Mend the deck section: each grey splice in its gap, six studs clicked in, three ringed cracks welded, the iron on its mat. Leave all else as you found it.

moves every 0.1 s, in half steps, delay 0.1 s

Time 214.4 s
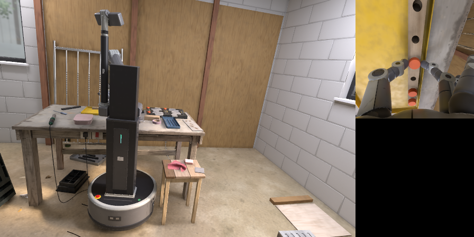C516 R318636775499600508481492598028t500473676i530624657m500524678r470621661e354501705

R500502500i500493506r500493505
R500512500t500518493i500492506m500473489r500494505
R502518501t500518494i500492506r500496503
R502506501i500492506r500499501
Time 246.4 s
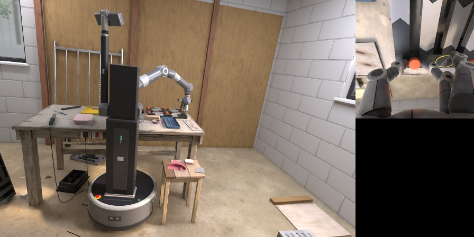C516 R528631782498600508481492598031t500471675i530594676m500526678r470595676e461524716

R497480512485500498500t500499500i500511494m500503500r500511495
R492484535i500517491r500520489
R490492555496500500500t500500501i500517491r500520488
R493512538498500499500i500516490r500516489
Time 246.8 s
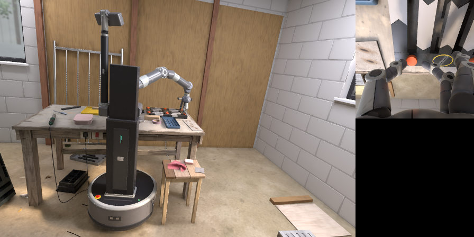C516 R527628786499600501481499598037t500468675i530603672m500529678r470604672e459528720

R496528514i500514490r500512491
R500524500i500511491r500508493
hold
hold
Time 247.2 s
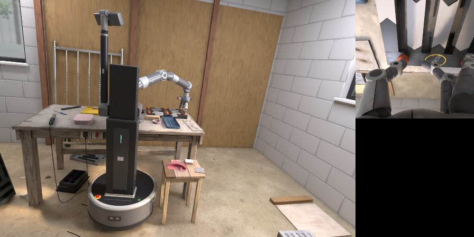C516 R527629790501600500481500598037t500469675i530622660m500529678r470623659e459534723

R500502500t500499501r500505496
R500484500i500503498r500505496
R500474500
R500470500r500503497
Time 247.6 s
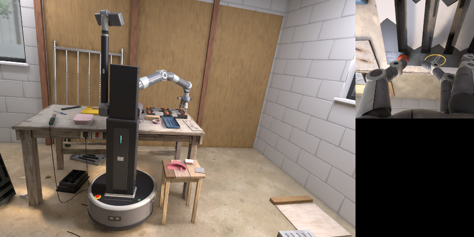C516 R526628791500600499481501598038t500468676i530619662m500529678r470621660e459534723

R500484500i500504496
Ri500503497
hold
hold
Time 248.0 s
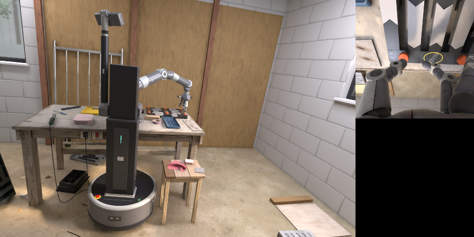C516 R526624791500600500481500598038t500468676i530623658m500529678r470624657e459531722

Rt500497501i500499501m500503501r500499501
Rt500483505i500491508m500517505r500491508
Rt500461505i500479515m500536505r500479515
Rt500446500i500473517m500553500r500470518
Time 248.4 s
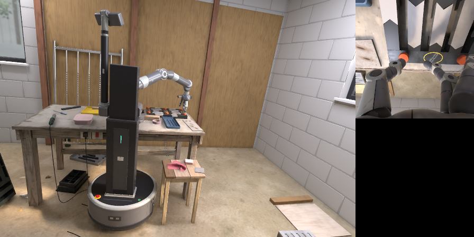C516 R526624791500600500481500598054t500461679i530621661m500538681r470621661e459531722

Rt500453496i500478513r500475514
Rt500469494i500484508r500484508
Rt500486495m500512496r500493503
hold
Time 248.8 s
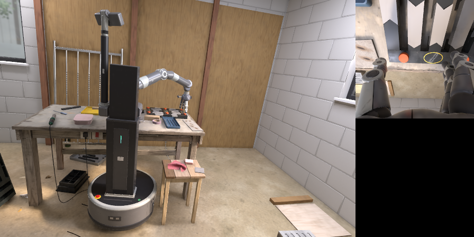C516 R526624791500600500481500598151t500410678i530594677m500585680r470593677e459531722

hold
R467498489500494500500t500507499i500490500m500493499r500492500
R432498477500488500500t500511500i500487500m500488500r500488500
R408494470500486500500t500511500m500488500r500488500
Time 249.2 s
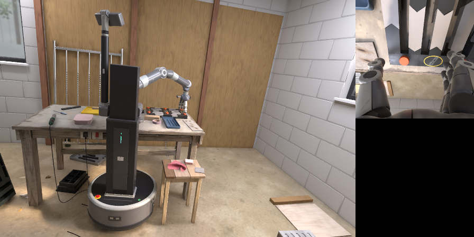C516 R522624789500600501478499598150t500412676i530586679m500585678r470586678e457528722

R402496466500484500500t500509500i500490500m500488500r500489500
R400496465498484499500t500507499i500489500m500488500r500489500
R398496463498484499500t500507499i500489500m500488500r500489500
R397496465499484502500t500506499i500489500m500488500r500489500
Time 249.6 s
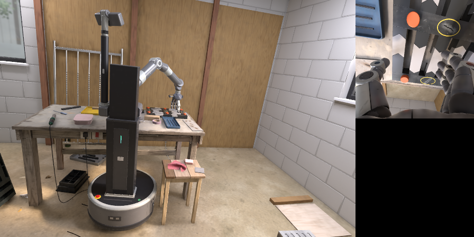C516 R500623782501600501467499594123t500423676i530572678m500569678r470571678e445508717

R400498465499484502500t500507500i500489500m500488500r500489500e446448477
R400496465497482501500t500508500i500489500m500488500r500489500
R397496465497482501500t500509500i500489500m500488500r500489500
R399498466499484502500t500510500i500489500m500488500r500488500
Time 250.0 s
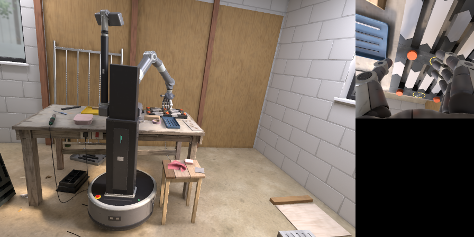C516 R477623774501600501454500589101t500431676i530559678m500555678r470558678e432495710

R399498466499484502500t500510500i500488500m500488500r500488500
R399496466497484501500t500510500i500488500m500488500r500488500
R400496465497484501500t500511500i500488500m500489500r500488500
R400498465499484502500t500511500i500488500m500495500r500489500
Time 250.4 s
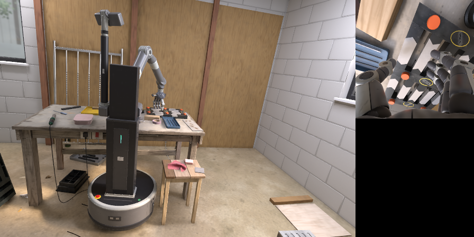C516 R455622767501600501444500583077t500441676i530545678m500542678r470545678e422486703

R399498466499482502500t500510500i500495500m500495500r500495500
R399498466499482502500t500512500i500495500r500496500
R400498465500484500500t500512500m500498500
R400498465498484499500t500503500i500499500r500499500
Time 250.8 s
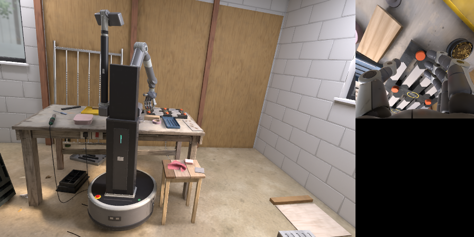C516 R432622759500600501433499574060t500453676i530537678m500536678r470537678e414480696

R400498465497482501500t500504499i500496499m500497499r500496499
R397498465499482502500t500503500i500499500m500499500r500499500
R400498465499482502500t500505499i500498499m500498499r500498499
R400498465499482502500t500510498i500496499m500496499r500496499
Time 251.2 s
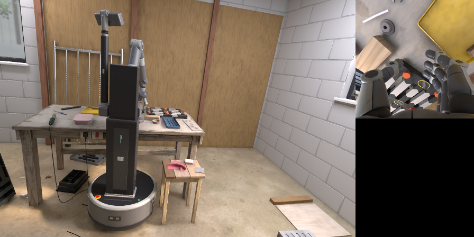C516 R410621752501600501424500565053t500458676i530535678m500534678r470535678e406476689

R400498465499484502500t500501500i500501500m500501500r500501500
R400498465500484500500t500501501
R400498465500482500500t500499501
R397498465499482502500
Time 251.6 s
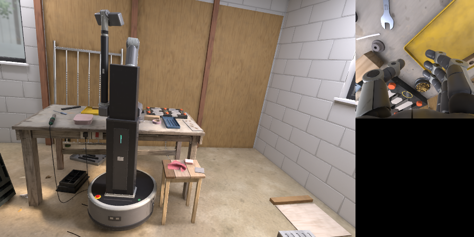C516 R387621744501600501416500554049t500462676i530535678m500534678r470534678e399474684

R398500463499482502500
R401500463499482502500
R402498461499482502500
R404498458499482502500
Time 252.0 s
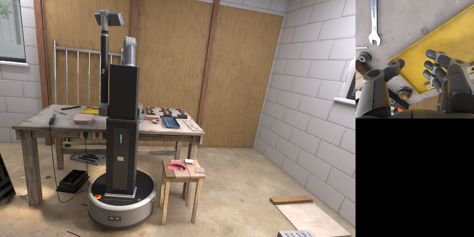C516 R365621736501600500409500542050t500462676i530535678m500535678r470535678e393474681

R403498455499482502500
R405498452499482502500
R406500450499482502500
R407500445501482503500
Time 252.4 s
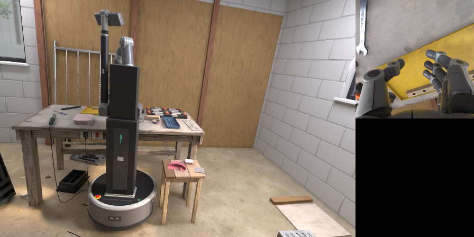C516 R343620726501600500404501529050t500462676i530535678m500535678r470535678e387474680

R409498442500482500500
R413498440500482500500
R414500438499482502500
R418500436499482502500
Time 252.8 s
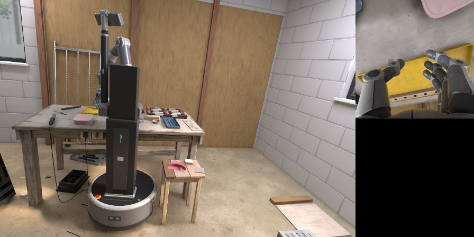C516 R323620713501600501401501515050t500462676i530535678m500535678r470535678e379476680

R417500433499480502500
R418498431499480502500
R421500430499482502500
R420500432499482502500
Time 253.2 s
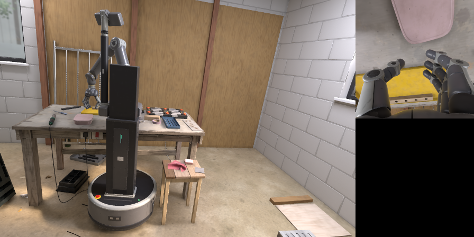C516 R305620698501600500400501501050t500462676i530535678m500535678r470535678e371478679

R418500431500482500500
R419500429502482501500e449520483
R423500427499482502500e450520481
R428500423499482502500e451522484
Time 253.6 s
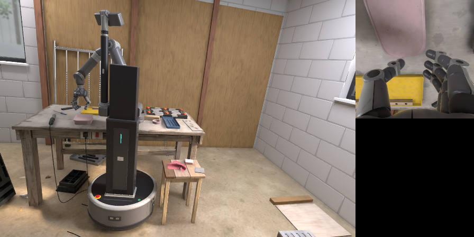C516 R286620683501600501401501487050t500462676i530535678m500535678r470535678e360483677

R431502421499484502500
R435504415499484502500
R439506411499484502500
R445508410502484501500
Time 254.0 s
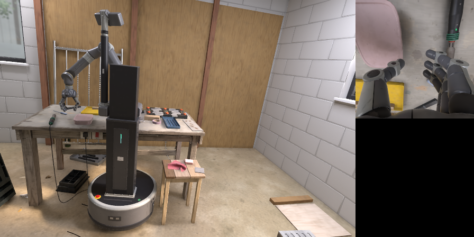C516 R271621665501600500403501474050t500462676i530535678m500535678r470535678e348488673

R447506407502486501500
R448506405499486502500
R451508407499486502500
R457508420499488502500
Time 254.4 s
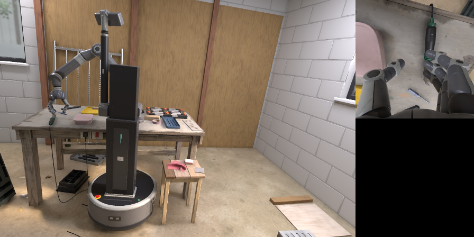C516 R259623644501600500407501464050t500462676i530535678m500535678r470535678e338495666

R465506434499490502500
R481502462499494502500
R494500487
hold
